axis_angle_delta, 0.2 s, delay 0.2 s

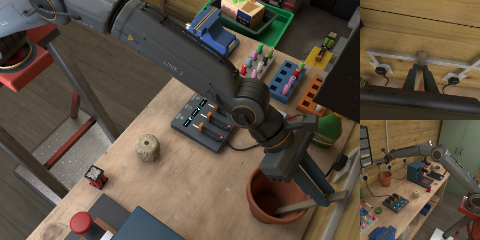R 994 87 235, 79 0 -62, 0 -100 0, 20. Camera 869 -255 877, -31 43 -85, 82 57 -2

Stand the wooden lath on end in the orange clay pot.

position: -0.1 0.0 -0.7; rotation: -0.15 0.99 0.01 1.1; gripper: 4.0
